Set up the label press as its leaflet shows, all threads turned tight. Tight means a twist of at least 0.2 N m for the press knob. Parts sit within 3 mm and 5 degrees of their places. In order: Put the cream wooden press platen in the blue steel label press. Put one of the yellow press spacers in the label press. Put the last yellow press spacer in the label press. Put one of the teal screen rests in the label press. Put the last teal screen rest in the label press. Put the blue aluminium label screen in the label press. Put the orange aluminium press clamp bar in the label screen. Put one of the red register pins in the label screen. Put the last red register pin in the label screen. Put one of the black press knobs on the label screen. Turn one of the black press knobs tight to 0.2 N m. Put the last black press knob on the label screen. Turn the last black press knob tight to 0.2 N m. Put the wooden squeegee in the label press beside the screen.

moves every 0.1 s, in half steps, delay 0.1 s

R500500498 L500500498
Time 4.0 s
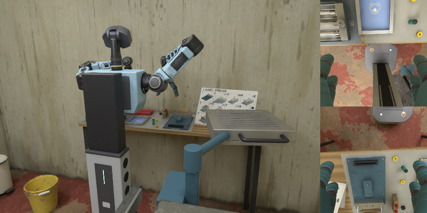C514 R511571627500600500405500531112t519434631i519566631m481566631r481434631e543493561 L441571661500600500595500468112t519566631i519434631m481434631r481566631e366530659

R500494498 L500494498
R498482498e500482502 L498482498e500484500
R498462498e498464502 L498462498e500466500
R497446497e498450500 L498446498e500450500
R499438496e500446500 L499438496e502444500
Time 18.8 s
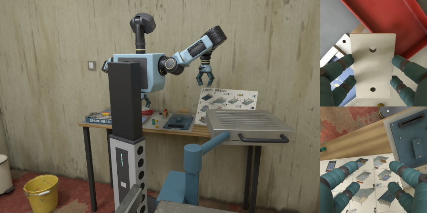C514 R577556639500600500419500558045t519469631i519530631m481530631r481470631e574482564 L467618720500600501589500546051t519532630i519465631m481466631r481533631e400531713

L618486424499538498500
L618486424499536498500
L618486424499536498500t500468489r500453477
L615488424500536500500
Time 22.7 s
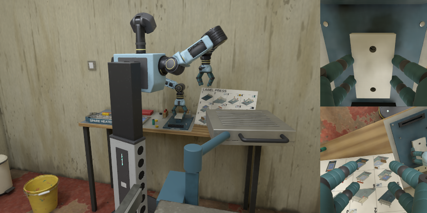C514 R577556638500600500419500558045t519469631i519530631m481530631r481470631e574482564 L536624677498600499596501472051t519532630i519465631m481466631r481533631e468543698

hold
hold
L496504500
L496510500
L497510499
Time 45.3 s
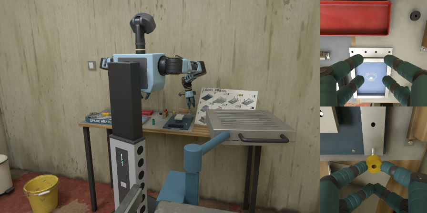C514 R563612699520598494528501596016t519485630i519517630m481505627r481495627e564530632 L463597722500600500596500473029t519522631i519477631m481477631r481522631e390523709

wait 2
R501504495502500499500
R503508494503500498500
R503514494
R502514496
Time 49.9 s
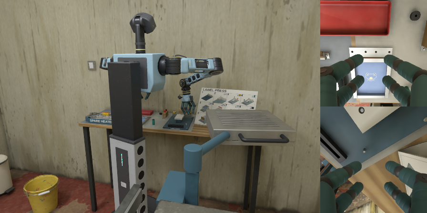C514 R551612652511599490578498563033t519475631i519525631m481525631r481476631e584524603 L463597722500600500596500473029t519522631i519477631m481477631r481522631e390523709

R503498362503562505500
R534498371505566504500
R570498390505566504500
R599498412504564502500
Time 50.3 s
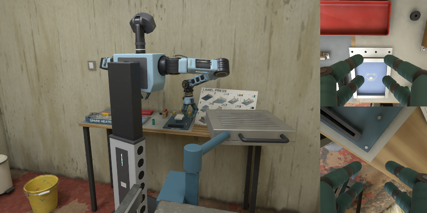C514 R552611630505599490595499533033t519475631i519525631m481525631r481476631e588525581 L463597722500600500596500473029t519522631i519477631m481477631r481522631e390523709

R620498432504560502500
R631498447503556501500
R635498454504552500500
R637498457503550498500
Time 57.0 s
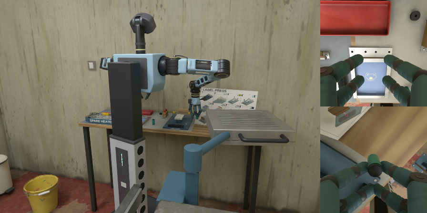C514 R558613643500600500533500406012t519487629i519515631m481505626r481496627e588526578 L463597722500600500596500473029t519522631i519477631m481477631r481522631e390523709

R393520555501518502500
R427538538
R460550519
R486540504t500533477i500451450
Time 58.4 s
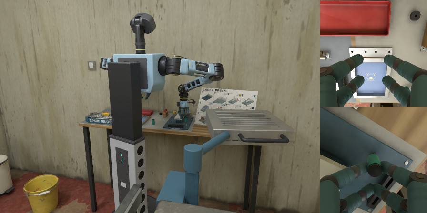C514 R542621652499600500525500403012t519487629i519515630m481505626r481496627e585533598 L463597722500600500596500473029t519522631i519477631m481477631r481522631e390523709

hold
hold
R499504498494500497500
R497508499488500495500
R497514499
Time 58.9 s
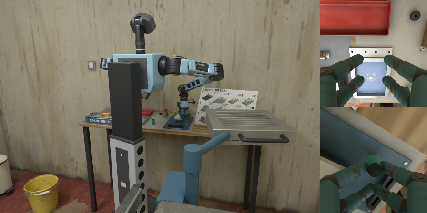C514 R542622652500600499524499403012t519487629i519515630m481505626r481496627e585533598 L463597722500600500596500473029t519522631i519477631m481477631r481522631e390523709

R499516498t500533478i500451449
R499514498
R501512497
R501510497
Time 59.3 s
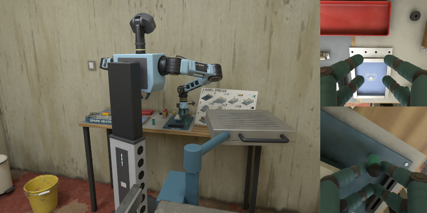C514 R542624652501600495525495403012t519487629i519515630m481505626r481496627e584534602 L463597722500600500596500473029t519522631i519477631m481477631r481522631e390523709

R499508498
hold
R499502498
hold
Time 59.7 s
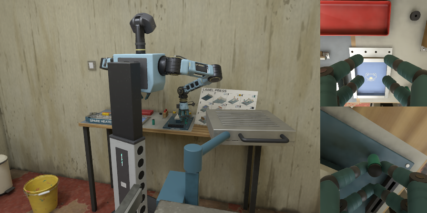C514 R542626652501600495524495403012t519487629i519515630m481505626r481496627e583535602 L463597722500600500596500473029t519522631i519477631m481477631r481522631e390523709

hold
R501508497
R499514498
R499516498
R499514498
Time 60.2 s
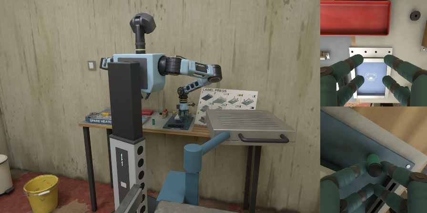C514 R542627652501600495525495403012t519487629i519515630m481505626r481496627e583536602 L463597722500600500596500473029t519522631i519477631m481477631r481522631e390523709

hold
hold
hold
Rt500526485i500457464m500468473r500532472
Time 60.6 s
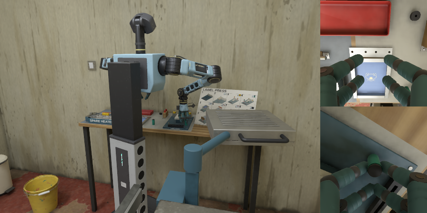C514 R542629652502600495524495403012t519487629i519515630m481505626r481496627e583536603 L463597722500600500596500473029t519522631i519477631m481477631r481522631e390523709

Rt500509496i500482492m500488493r500513493
Rt500499500i500501500m500501500r500499500
R501498497t500497500i500503500m500503500r500497500
R501482497i500503500m500503500r500497500
R501460497
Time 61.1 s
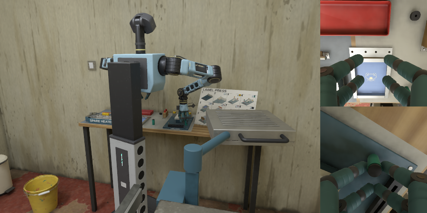C514 R542628652502600495525495403018t519484629i519518631m481508627r481493627e583536602 L463597722500600500596500473029t519522631i519477631m481477631r481522631e390523709

R499434498
R499416498e512456488
R499408498t500499501m500506502r500493502
R499410498t500498501i500501500m500509503r500491503
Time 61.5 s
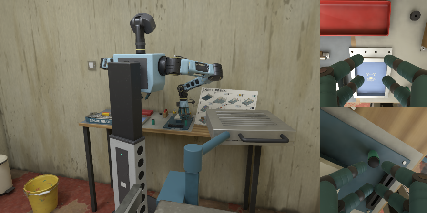C514 R542620652502600495524495403020t519483629i519519631m481509627r481492627e584532601 L463597722500600500596500473029t519522631i519477631m481477631r481522631e390523709

R501422497t500497501m500509503r500490503
R501438497m500507502r500493502
R501462497t500498501m500504502
Rm500503501
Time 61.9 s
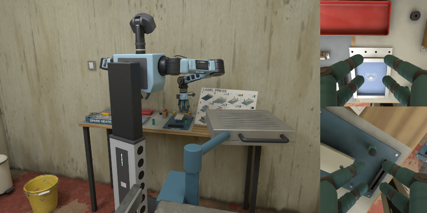C514 R542606652502600495524495403023t519481630i519520631m481518630r481482630e586526598 L463597722500600500596500473029t519522631i519477631m481477631r481522631e390524709

Rr500498501
hold
hold
B499503500
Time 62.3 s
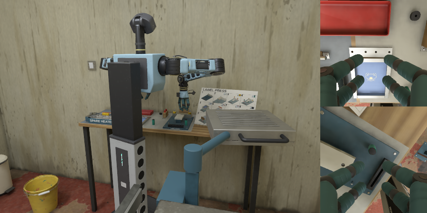C514 R542604652501600495524495403024t519480631i519520631m481520631r481480631e586525598 L463597722500600500596500473029t519522631i519477631m481477631r481522631e390524709

B496511500
R496498498 B492522500
B487533500
B483543500
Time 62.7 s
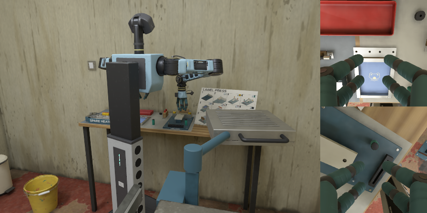C514 R537604653501600495524495403024t519480631i519520631m481520631r481479631e581525599 L458596724500600500596501473029t519522631i519477631m481477631r481522631e385523710

B480551500
B479556499
B478558499
B478557500
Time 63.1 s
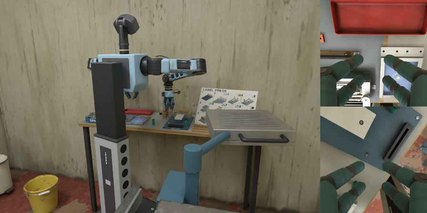C514 R512604660502600495524495403024t519480631i519520631m481520631r481479631e560525605 L434597730500600500596500472029t519522631i519477631m481477631r481522631e363523716

B479554500
B482548500
B485541500
B488531500
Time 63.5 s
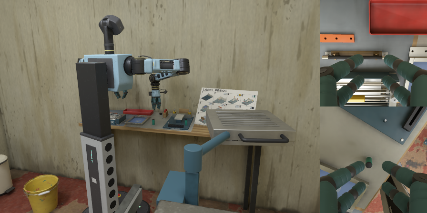C514 R488604666502600495524495403024t519480631i519520631m481520631r481479631e535525611 L410597737501600500596499472029t519522631i519477631m481477631r481522631e339524723

B492521499
hold
hold
hold
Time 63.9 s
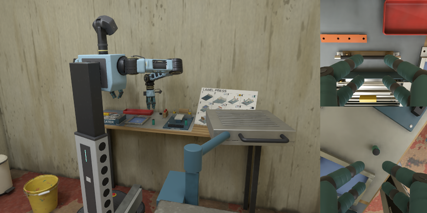C514 R481604668502600495524495403024t519480631i519520631m481520631r481479631e525525613 L402597739501600500596500472029t519522631i519477631m481477631r481522631e330524726

hold
hold
hold
hold
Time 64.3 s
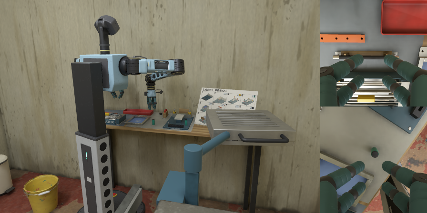C514 R482604668501600495524495403024t519480631i519520631m481520631r481479631e526525614 L404597738500600500596500472029t519522631i519477631m481477631r481522631e330523725

hold
hold
R501510497503518501500t500496500i500504500m500504500r500496499
R499522498503538501500
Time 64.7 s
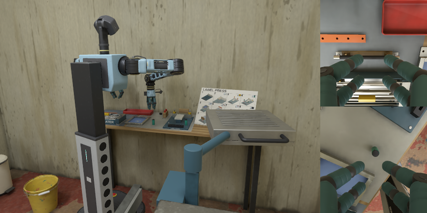C514 R481604668501600495524495403025t519479631i519520631m481520631r481479631e526525614 L403597738500600500596500472029t519522631i519477631m481477631r481522631e330524725

R496538498504562500500r500497500
R495548499504580500500
R495554499506588499500
R496554500506588499500
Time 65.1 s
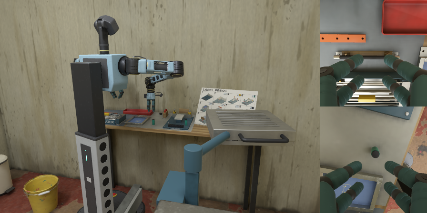C514 R481610668500600497489497401032t519476631i519524631m481524631r481476631e525528613 L403597738500600500596500472029t519522631i519477631m481477631r481522631e330524725

R497548499506572499500
R497540499504552500500
R499526498
hold
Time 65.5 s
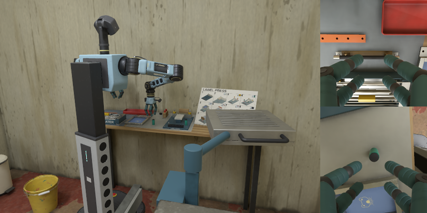C514 R480618668500600500451500413032t519476631i519524631m481524631r481476631e525534613 L403597738500600500596500472029t519522631i519477631m481477631r481522631e330523725

hold
R498500497500502500500
hold
hold
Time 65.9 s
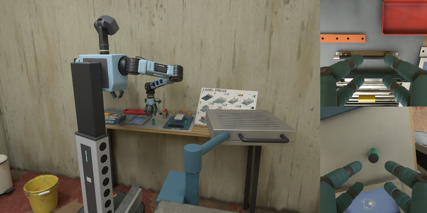C514 R480619668500600500449500414032t519476631i519524631m481524631r481476631e524535613 L403597738500600500596500472029t519522631i519477631m481477631r481522631e330523725

hold
R499516498e498500508
R499532498
R502544499
R501544497
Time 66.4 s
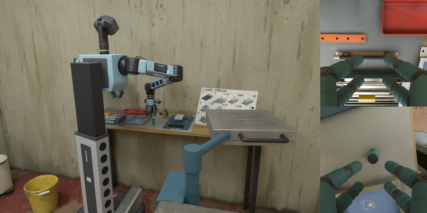C514 R480621668500600500448500414032t519476631i519524631m481524631r481476631e524535614 L403597738500600500596500472029t519522631i519477631m481477631r481522631e330523725

R501542497
R499538498
R499526498
R499514498
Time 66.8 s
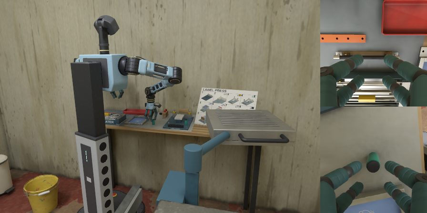C514 R480629668500600500448499414032t519476631i519524631m481524631r481476631e523539616 L403597738500600500596500472029t519522631i519477631m481477631r481522631e330523725

hold
hold
hold
Rt500506500i500495500m500495500r500506500
Rt500512500i500489500m500489500r500512500
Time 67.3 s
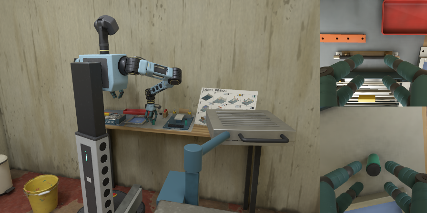C514 R480631668500600500448500414032t519476631i519524631m481524631r481476631e522540616 L403597738500600500596500472029t519522631i519477631m481477631r481522631e330523725

Rt500512500i500489500m500489500r500512500
Rt500504499i500494499m500494499r500507498
Rt500516492i500474487m500476488r500525487
Rt500529481i500457468m500460470r500540469
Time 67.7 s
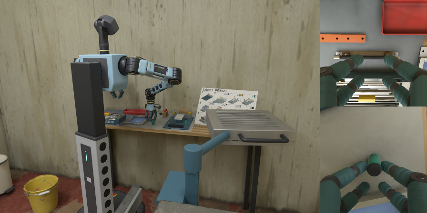C514 R480631668500600500448500414017t519485632i519517631m481514631r481487631e522540615 L403597738500600500596500472029t519522631i519477631m481477631r481522631e330523725

Rt500535475i500452456m500458461r500541460
Rt500534475i500451455r500537463
Rt500535475i500450451m500461461r500538461
R499494498
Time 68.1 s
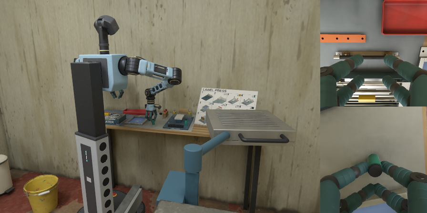C514 R480631668500600500448500414012t519487629i519516630m481505627r481496626e522540615 L403597738500600500596500472029t519522631i519477631m481477631r481522631e330523725

R499478498m500461460
R503456498500502500500
R526440496500518500500
R553432495500536500500
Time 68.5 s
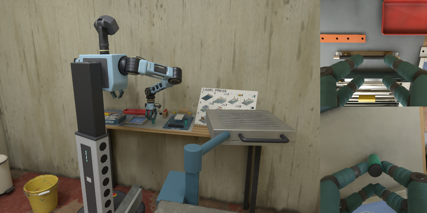C514 R480628668500600500448500414012t519487629i519516630m481505627r481497626e523538615 L403597738500600500596500472029t519522631i519477631m481477631r481522631e330523725

R583442491500556500500
R603454490500570500500
R614464489500578500500
R617472490500578500500e508478447
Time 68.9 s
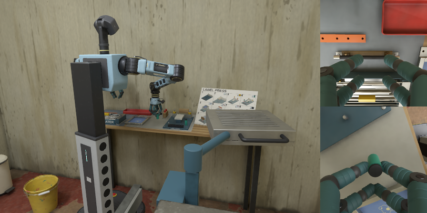C514 R492618668500600500427500431012t519487629i519516630m481505627r481497626e526533606 L403597738500600500596500472029t519522631i519477631m481477631r481522631e330523725

R606490491500572500500e506482462
R588512492499562498500i500449450e501498478
R557534494499540498500e499512494
R527542495e497518506
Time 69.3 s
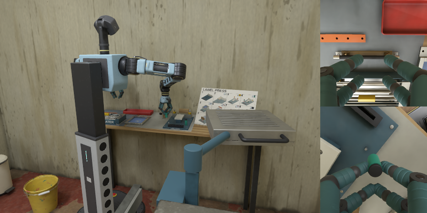C514 R510616667499600500406499467012t519487629i519516630m481505627r481497626e527531598 L403597738500600500596500472029t519522631i519477631m481477631r481522631e330524725

R510534497e498512508
R501518497502502499500e499506505
hold
hold
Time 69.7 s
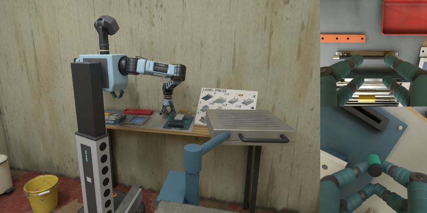C514 R513621666500600500403500475012t519487629i519516630m481505627r481497626e527533599 L403597738500600500596500472029t519522631i519477631m481477631r481522631e330523725

R499500498
hold
R500502500499500503500
R501506502499500510500
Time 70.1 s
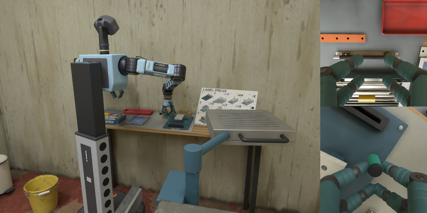C514 R513622666500600500403500476012t519487629i519516630m481505627r481497626e527533599 L403597738500600500596500472029t519522631i519477631m481477631r481522631e330523725

R501510502500500512500
R501514502t500534476i500450449
R500514500
R499512498
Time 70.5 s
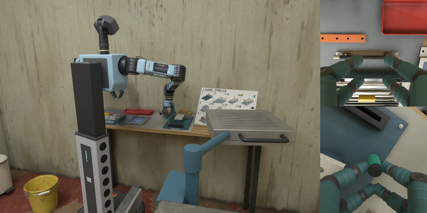C514 R514624667495600500403495476012t519487629i519516630m481505627r481497626e527534599 L403597738500600500596500472029t519522631i519477631m481477631r481522631e330523725

R499510498
R499508498
R499506498
R499504498
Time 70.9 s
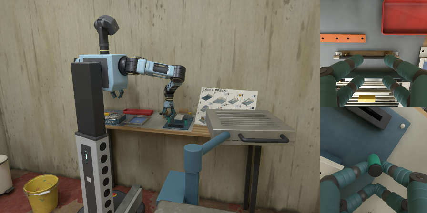C514 R514625667494600500403494476012t519487629i519516630m481505627r481497626e527535600 L403597738500600500596500472029t519522631i519477631m481477631r481522631e330523725

hold
hold
hold
R499508498
R499514498
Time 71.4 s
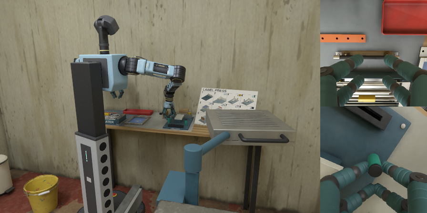C514 R514626667494600500403494476012t519487629i519516630m481505627r481497626e526535600 L403597738500600500596500472029t519522631i519477631m481477631r481522631e330523725

R499518498
R499514498
R499508498t500534477i500450448
hold
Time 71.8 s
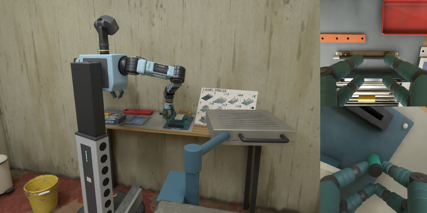C514 R514628667494600500403494476012t519487629i519516630m481505627r481497626e526536601 L403597738500600500596500472029t519522631i519477631m481477631r481522631e330523725

hold
Rt500519491i500467480m500476484r500523484
Rt500501500i500501500m500499500r500499500
Rt500498500i500502500m500502500r500498500
R499498498t500496500i500504500m500504500r500496500
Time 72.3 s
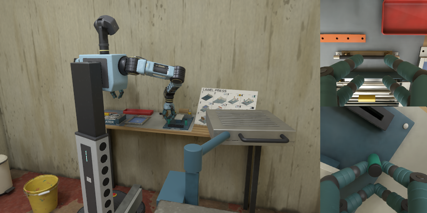C514 R514629667494600500403495476015t519486630i519518631m481507627r481494627e526536601 L403597738500600500596500472029t519522631i519477631m481477631r481522631e330523725

R499478498t500492500i500506500m500510501r500490501
R494452501500502500500t500490501i500507500m500512503r500487503
R473432509500508500500t500494501i500504500m500512503r500487503
R445428521499518498500r500491503
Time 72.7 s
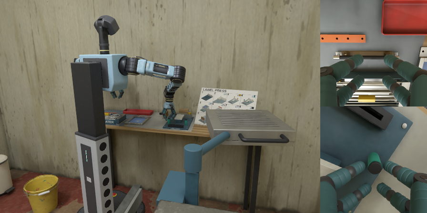C514 R514626667494600500403495476028t519479630i519523631m481514628r481487628e526535600 L404597738500600500596500472029t519522631i519477631m481477631r481522631e330523725

R416446538501526497500t500500501m500505501r500494502e499488542
R394470548500534496500m500503501
R382488553500538496500
R379494555498540497500
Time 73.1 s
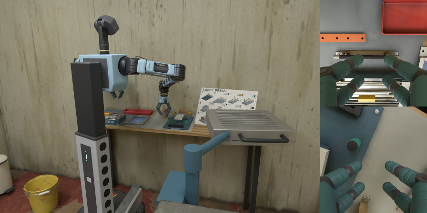C514 R502616672496600501401496489032t519476631i519524631m481522630r481478631e526533604 L403597738500600500596500472029t519522631i519477631m481477631r481522631e330524725

R376496554499540498500m500501500r500499500
R378498553499540498500
R385510549501538497500e453526597
R398524544501534497500
